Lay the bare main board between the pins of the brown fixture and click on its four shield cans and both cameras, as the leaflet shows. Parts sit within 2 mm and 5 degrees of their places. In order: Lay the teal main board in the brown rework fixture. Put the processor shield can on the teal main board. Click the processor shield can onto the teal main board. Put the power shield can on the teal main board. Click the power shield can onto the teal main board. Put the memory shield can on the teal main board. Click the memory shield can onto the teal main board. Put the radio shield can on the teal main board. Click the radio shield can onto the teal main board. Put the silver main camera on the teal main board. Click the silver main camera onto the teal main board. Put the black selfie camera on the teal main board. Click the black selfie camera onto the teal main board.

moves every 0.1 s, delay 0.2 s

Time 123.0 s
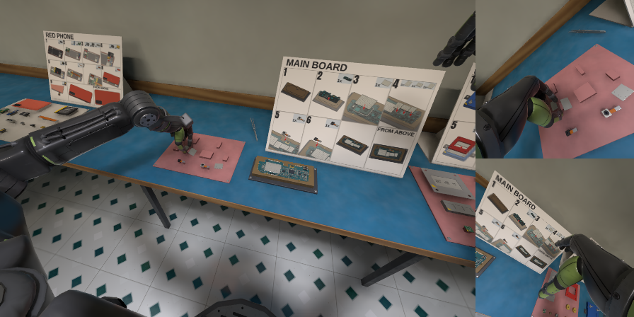C544 R597532336500600499527501596096t515488623i521606624m504606625r487607622l472604602e619529259 L459606371502600500470500405010t515471624i515436625m507456575r490460566l479461560e390565301 E516544

L500503499
L500502499
hold
hold
hold
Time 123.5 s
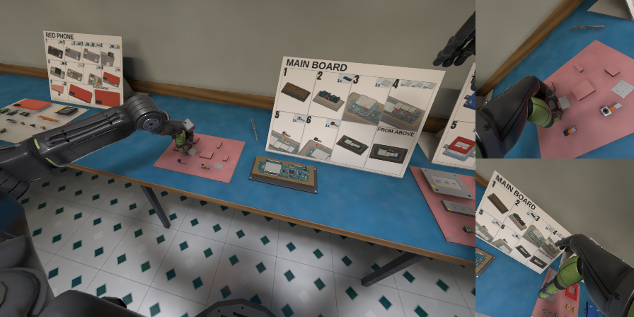C544 R597532336500600499527501596096t515488623i521606624m504606625r487607622l472604602e619529259 L459608371500600500469500405010t515471624i515436625m507456575r490460566l479461560e390566301 E516544

L501500499
L502500499
L503500499t499499501
L503500499
L502499499
L502499499t501499500
L503499499
L503498498t502500499
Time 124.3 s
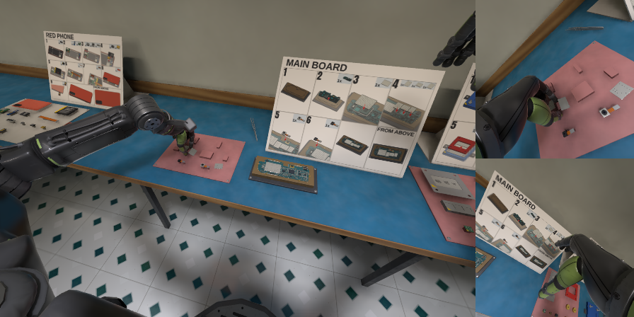C544 R597532336500600499527501596096t515488623i521606624m504606625r487607622l472604602e619529259 L460608371500600500470500405010t513471625i515436625m507456575r490460566l479461560e391566301 E516544

L503497498
L504496498
L504496498
L504497498e501496502
L504497498
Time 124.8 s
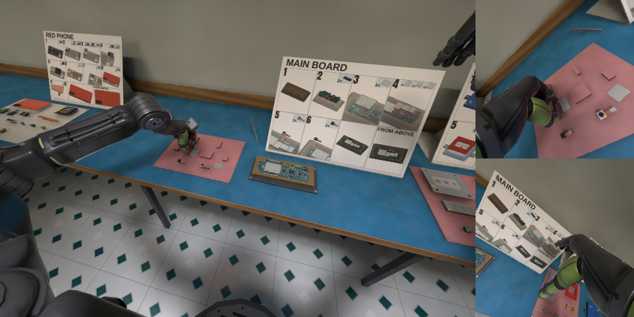C544 R597532336500600499527501596096t515488623i521606624m504606625r487607622l472604602e619529259 L461607371500600500470500405009t515470624i515436625m507456575r490460566l479461560e391566302 E516544

L504497498
L505497498
L505497498
L505498498
L505499498
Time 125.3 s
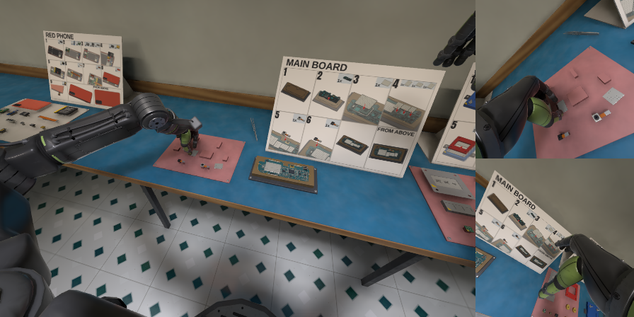C544 R597532336500600499527501596096t515488623i521606624m504606625r487607622l472604602e619529259 L463606370500600500470500405009t515471624i515436625m507456575r490460566l479461560e392565303 E516544

L505499498
L504500498
hold
L501499499
hold
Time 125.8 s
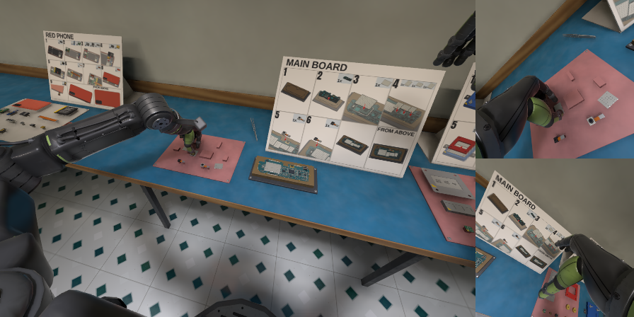C544 R597532336500600499527501596096t515488623i521606624m504606625r487607622l472604602e619529259 L466606369500600500470500405009t515471624i515436625m507456575r490460566l479461560e394566305 E516544

hold
L500499499
hold
L500498499
L499494499500499500500
L498490499500498500500
L495490499500498500500
L493493500500498500500
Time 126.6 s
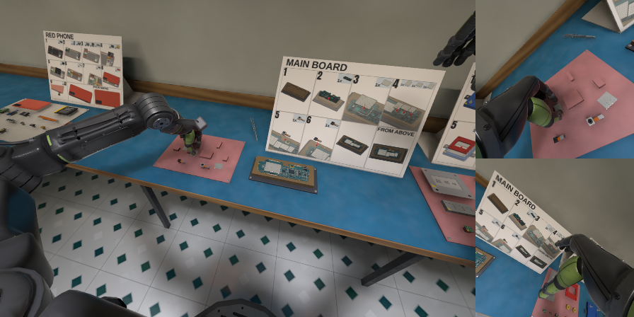C544 R597532336500600499527501596096t515488623i521606624m504606625r487607622l472604602e619529259 L466605369500600500470500405010t515471624i515436625m507456575r490460566l479461560e394566305 E516544

L495495500
L499497499500499500500
hold
hold
hold
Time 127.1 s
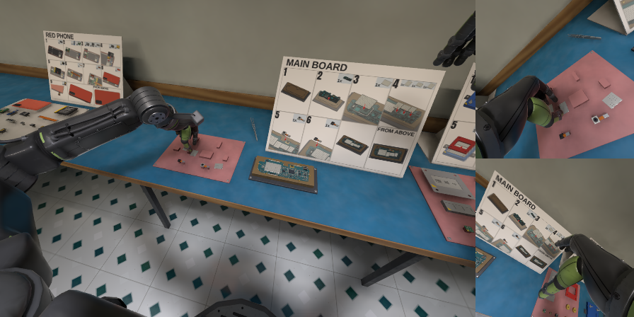C544 R597532336500600499527501596096t515488623i521606624m504606625r487607622l472604602e619529259 L464602369500600500473500404010t515471624i515436625m507456575r490460566l479461560e393565304 E516544

Lt499505501i499493501
Lt499517503i499480503
Lt500530501i499468500
Lt500534498i500469497
Lt500524496i501479496
Lt500512497
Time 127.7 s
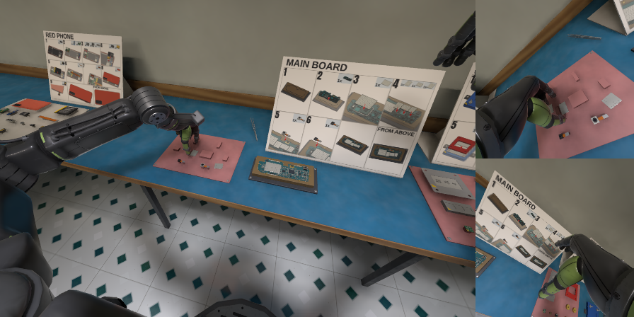C544 R597532336500600499527501596096t515488623i521606624m504606625r487607622l472604602e619529259 L464602369500600500473500404037t515488627i514415628m507456575r490460566l479461560e393565304 E516544

hold
hold
L500505500t500491501i500505502
L500510500t500485501i500512502
L500512500t500485497i500511501
